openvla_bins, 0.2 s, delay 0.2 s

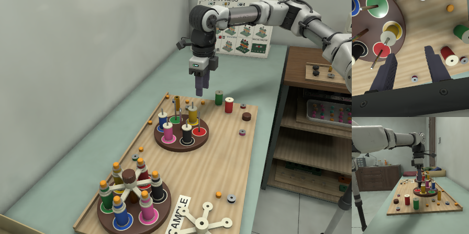R 88 -94 869, 4 81 58, 45 -54 71, 45. Base. Camera 576, -5 -81 -58

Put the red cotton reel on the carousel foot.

157 131 145 128 128 128 104 128 128 128
